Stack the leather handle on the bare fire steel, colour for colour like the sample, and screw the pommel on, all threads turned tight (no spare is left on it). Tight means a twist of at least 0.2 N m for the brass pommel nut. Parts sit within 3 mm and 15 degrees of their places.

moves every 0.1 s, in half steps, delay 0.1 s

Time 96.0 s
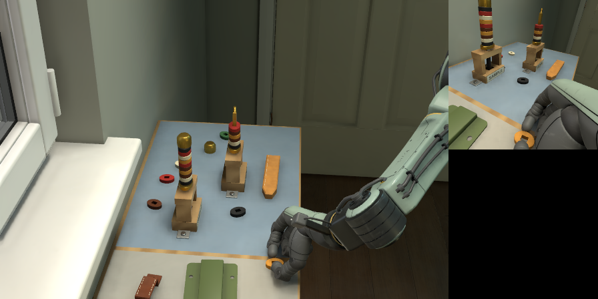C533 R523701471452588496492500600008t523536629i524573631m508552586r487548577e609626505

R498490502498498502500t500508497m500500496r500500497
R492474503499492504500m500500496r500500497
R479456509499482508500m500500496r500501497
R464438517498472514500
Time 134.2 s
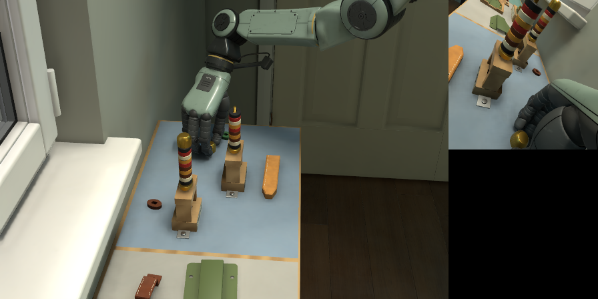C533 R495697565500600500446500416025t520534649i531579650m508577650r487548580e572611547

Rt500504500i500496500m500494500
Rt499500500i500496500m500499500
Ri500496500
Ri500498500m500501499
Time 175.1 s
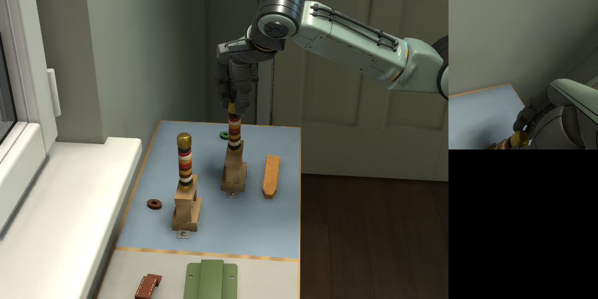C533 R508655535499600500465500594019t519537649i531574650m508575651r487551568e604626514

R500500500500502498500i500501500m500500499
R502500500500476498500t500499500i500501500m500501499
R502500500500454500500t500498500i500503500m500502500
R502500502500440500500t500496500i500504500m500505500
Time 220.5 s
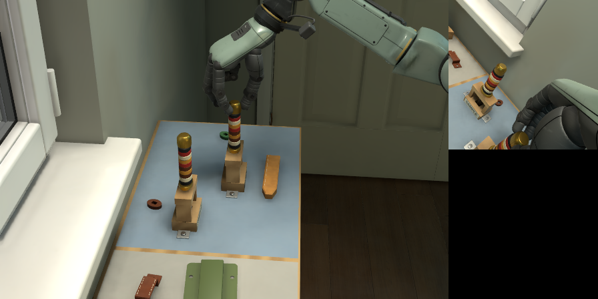C533 R508655536500600499402500482016t519538648i531572650m508574650r487549577e612627517

R502500498500534500500m500486494r500500497
R500500500502536500500t505528490i498487495m500485493r500500497
R500500500502538500500t507531488i498486494m499483492r500501497
R500500500500538500500t509535486i497485494m498480491r500501497
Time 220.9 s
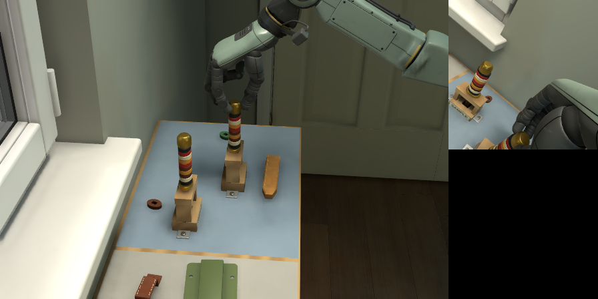C533 R508655535500600500400500508015t515538648i531571649m509575650r487549573e615627515

R500500502500538500500t511536484m498479490r500501497
R500498502500540500500t512536485i496485494r500501497
R500498502500538500500t514535485r500501497
R498498502502536500500
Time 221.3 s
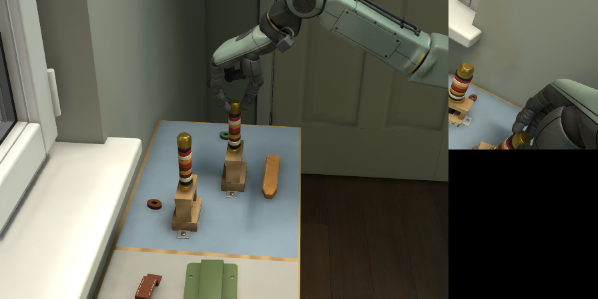C533 R508655535500600499407500536013t511540647i531570649m506575650r487550569e617627515

R498498502502528500500t517534486r500501498
hold
Rt520534486
hold
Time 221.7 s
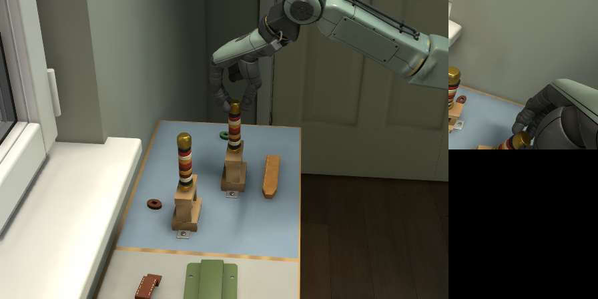C533 R508655535500600500413500549012t510541647i531569649m506575650r487551567e617627515

Rt522535485m500478490
R500500502500500500500
hold
hold
Rt505531486m502478489
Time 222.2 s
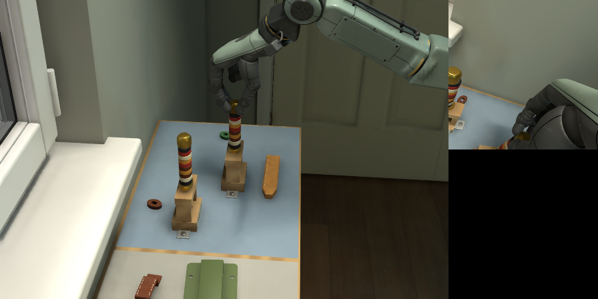C533 R507655535500600500413500549001t531550645i530566648m505573650r487551567e617627515

Rt491521490i498487495m502482491
hold
Ri498485494m499484492
Rt493518491i497484494m499483492
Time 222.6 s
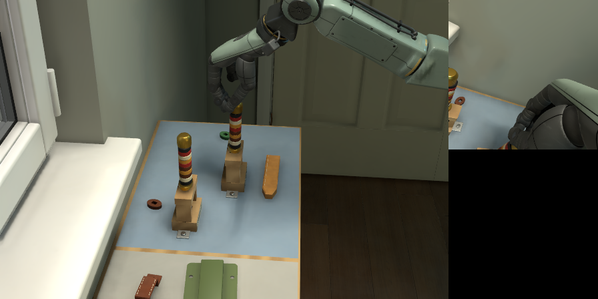C533 R507655535499600499413500550000t534557643i530568649m508570649r487551567e616627515

Rt492511494i498489496m499487493r500500502
R508496499t489494501i500500499m500498498r500498506
R508496499500496498500t490477505i501511502m500508500r500497509
R510496499502492498500t489473505i501514502m500510500r500500508
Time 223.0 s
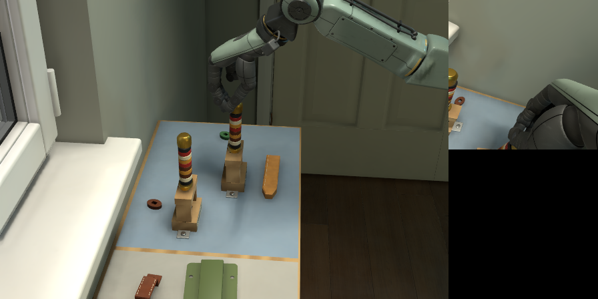C533 R507655535500600499413500549000t533555643i530569649m508571650r487550571e616627515

R510500501502474498500t486472505i501511502m500509500r500499507
R505502503500450500500t486482502
R500500502498442500500t494501501i500496500m500499501
R498500500498458500500t500507500i500493499m500496500
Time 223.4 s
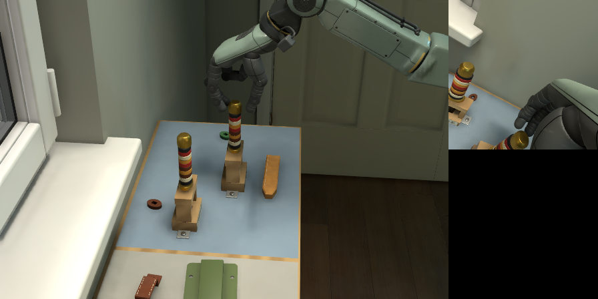C533 R508655535500600500403500526037t518525648i531582651m508581649r487548579e617627515

R498500500500478500500i500492499m500495500
Rt502505500i500493500m500495500
Rt501503500i500495500m500495500
R502500500500502500500t500503501i500494500m500495500
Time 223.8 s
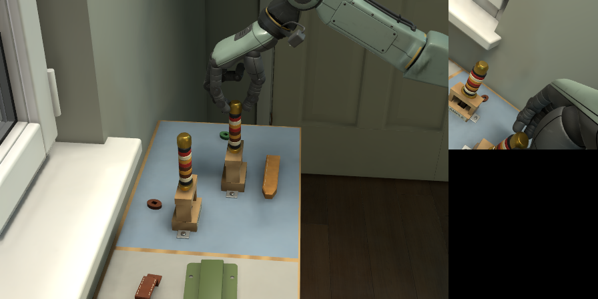C533 R508655535500600500401500511021t519534648i531573651m508575650r487548580e616627515

R500500500500504500500t500499500i500497499m500499500
R500500500500508500500t501513496i498492497m500494497r500500499
R500500498500512500500t503527490i497486494m499488494r500500496
R502500500500522500500t505537485i496482493m499484492
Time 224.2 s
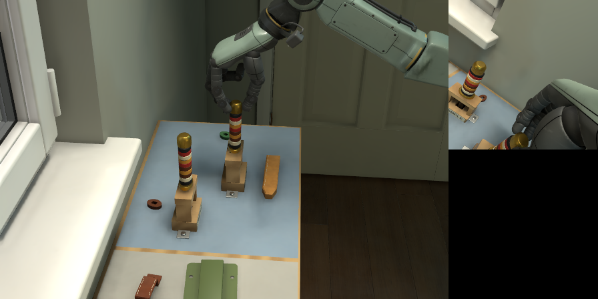C533 R508655535500600500401500515017t519535648i531570650m508573650r487548579e616627515

R500498500500532500500i497482493m499484492r500500496
R500498500500536500500i497481493m499483492r500500497
R502498500500538500500m499482492r500500497
R502498500500538500500i496483493r500501497
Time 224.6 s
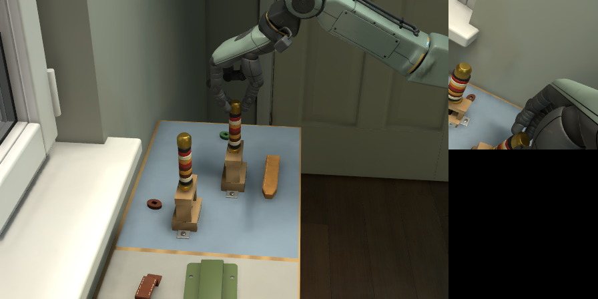C533 R508655535500600500408500538014t516538647i532568650m507573650r487548574e617627515

R500498500500538500500
R500498500502538500500t511533487m500481491r500501497
R500498500502538500500
R500498500500538500500t515533487m499480490r500501497
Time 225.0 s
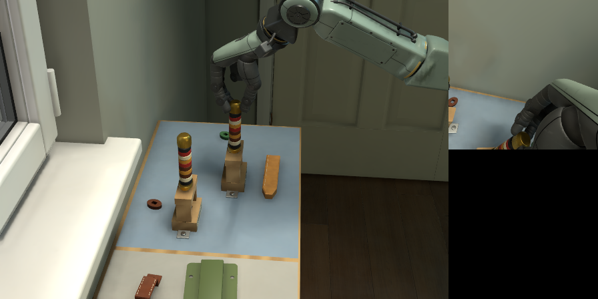C533 R508655535500600500422500563013t511539647i532567649m509575650r487550570e615627515

R502498500500534498500
R502496502500520498500t519533487m497478489r500501498
hold
hold
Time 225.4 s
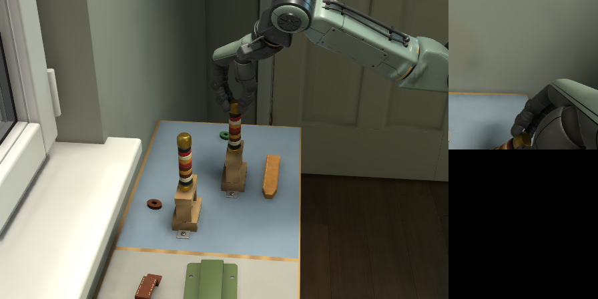C533 R507655535500600500435500576012t517539647i531564649m507576650r487551568e611627515

R506498503t507533487i496487495m500474488r500501500
Rt495525489i497488495m501478490
Rt497524490i497488495m502479491
R515500506500498498500t495513495i499496498m502485493r500499503
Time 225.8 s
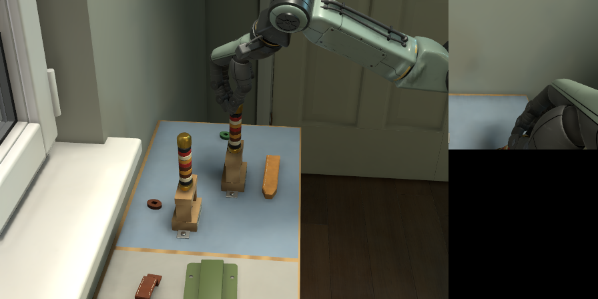C533 R506655535500600500435500576001t529548646i530562648m505574651r487552568e611627515

R517502508500494498500t492496501i501509501m501498497r500497508
R517502508502486498500t490485503i501512501m501505499r500498507
R515502508502474498500t489483503i501515502m501505499r500499507
R511502509500458500500t487484502i500515501m501504499r500499506
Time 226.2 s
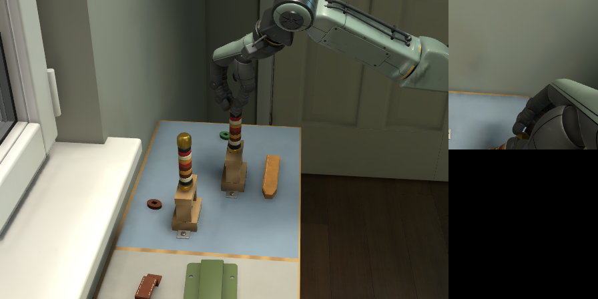C533 R508655535501600500430500571017t525539648i531572649m508578650r487549575e613627515

R505500505498444500500t494493501i500511501m501502500
R500500500500438500500t500499500i500504500
R498500498500438500500t502503500i500498500
R500500500498438500500i500496500m500499500
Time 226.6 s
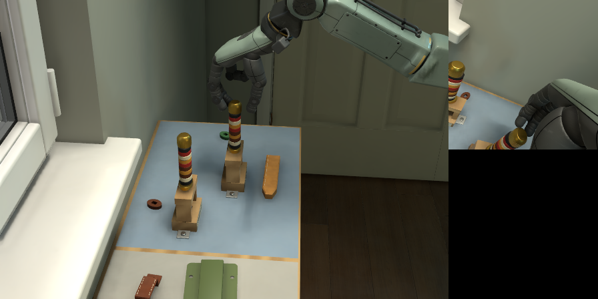C533 R509655536501600500407501536034t518530649i531584650m509581650r487548580e617627515

R502500502498438500500t501502500i500497500
R502500502500440500500t501502500
R500500502500448502500t501505500i500496500m500496500
R498498502498460500500t500505500i500494500m500495500
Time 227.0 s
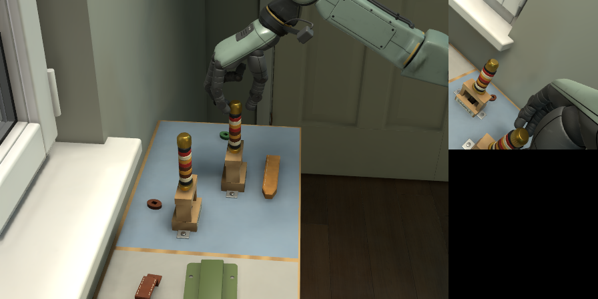C533 R509655536501600501400501491028t519533649i531581650m509580650r487548580e615627516

R500500500498478500500t500505500i500494500m500495500
R500500500500494500500t500505500i500499500m499500500
R502500500500502498500t500502499i500497499m500499499
R502500500500504500500t502515495i498490497m499492497r500501498
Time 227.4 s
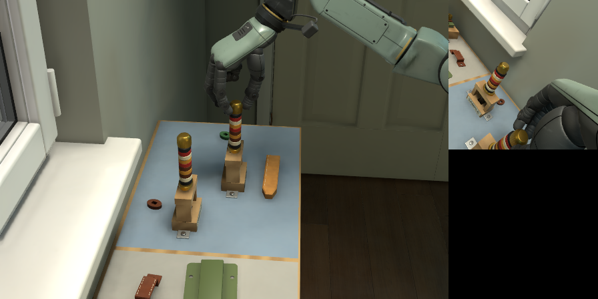C533 R509655536500600500403500477020t519538649i531578651m508577650r487548580e612627517

R500500500500506500500t503527489i497482494m499485494r500500496
R500500500500510500500t504535485i497479492m499481492
R500498500500520500500m500484492r500500496
R502498500500530500500t504529488i497481493m500487494r500500497
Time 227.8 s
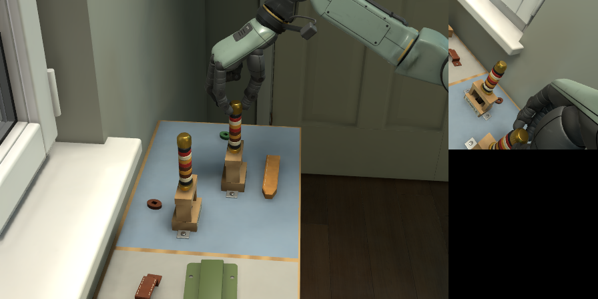C533 R509656536501600500401501483014t519541648i532576650m507573649r487548576e612627517

R502498498500536500500t504524491i496485495m500489495r500500497
R502498498500538500500t506527489i496483494m499487494r500501497
R502498500502538500500t508530487i496481493m499484493r500501497
R500498500502538500500t510532486i496480493m499483492r500501497
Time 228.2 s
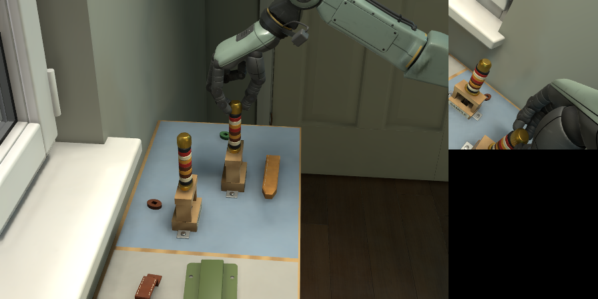C533 R509656536501600500401501510014t515542647i532575650m508574649r487549572e616627515

R500498500500538500500r500501497
R502498500500538500500t509525491i496484495m499486494r500501497
R502498500500538500500t510526490i496483494
R500498500500536500500t511530487i496481493m499484492r500501498
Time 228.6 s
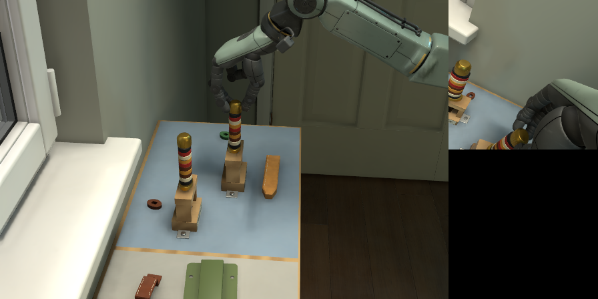C533 R509655536501600500408501538014t515542647i532575650m507574650r487550568e618627515

R500498500500524500500t511533486i496479492m500482492r500502499
hold
Rt512533486m500482491
R500498500500502500500
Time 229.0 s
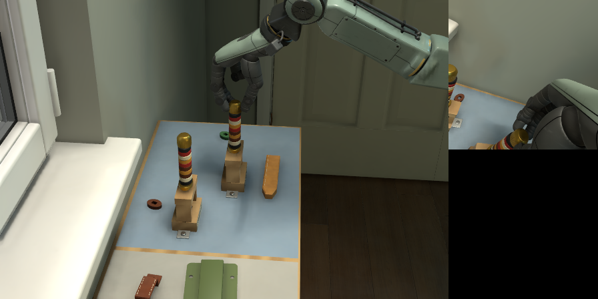C533 R509655536500600500414500551014t516541647i531575650m508575650r487552567e617627515

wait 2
R500498500500500500500
hold
Rt508522492i497486495m499488494
Rt502505499i499497499m500497499
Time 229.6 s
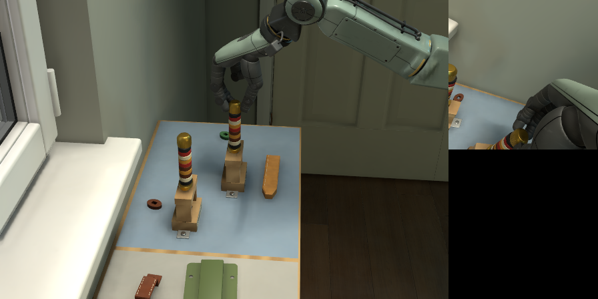C533 R509655536500600501414500551014t516541648i532575650m508575650r487552567e617627515

R502498500498496500500t500499500i500501500m500501500
R502498502500494500500
R500498502500486500500t500499500m500502500
R500500500500464500500i500500499
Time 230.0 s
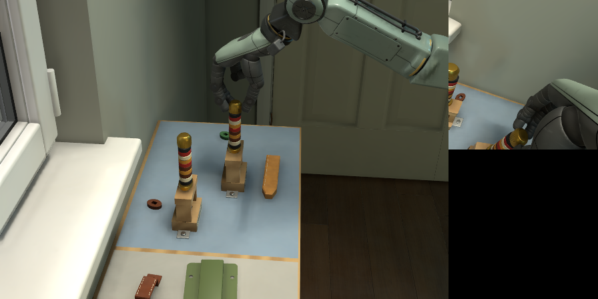C533 R509655536500600500412500547018t516539648i532578651m508576650r487552567e618627515

R500500502500446500500t500497500i500503500m500504500
R500498502500450500500t503499501i499498500m500496500r500496513
R500498502498468500500i499499500
R502500500498486500500t503499501
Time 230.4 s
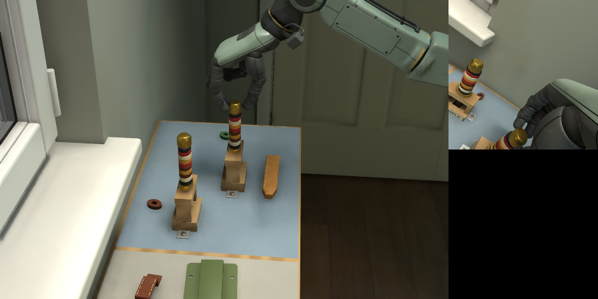C533 R509655536500600501401500515021t517537648i532578651m508576650r487549574e617627515

Rm500494500
R502500500500502500500t502513496i499492498m500494497r500500499
Rt503525491i498486496m499489494r500500496
R502502500500506498500t504536485i497481493m499484491
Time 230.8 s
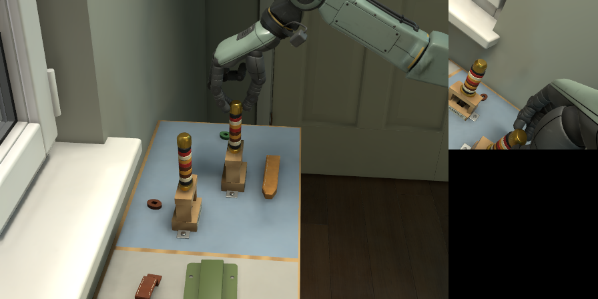C533 R509655536500600500401500512017t520539648i531577650m508572650r487548579e617627515

R500500500500510500500t504533487r500500496
R500498498500516500500t503524491i497484495m500490496r500500497
R500498498500526500500t502522492m500492497r500500497
R500500498500534500500r500500497
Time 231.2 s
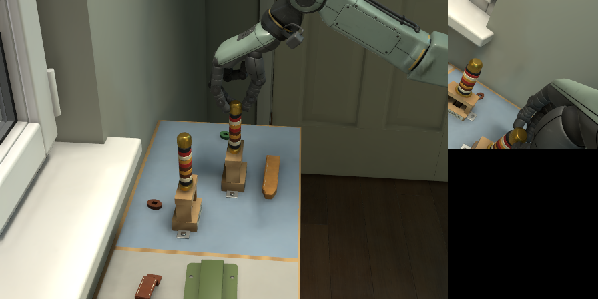C533 R509655536501600500402501522013t519541648i532577650m508570648r487548574e617627515

R500500498500536500500i497485495r500501497
R500498500502538500500t505523492r500501497
R500498500502538500500t506525491i497484495m499490495r500501497
R500498498500538500500t507526490m499488495r500501497
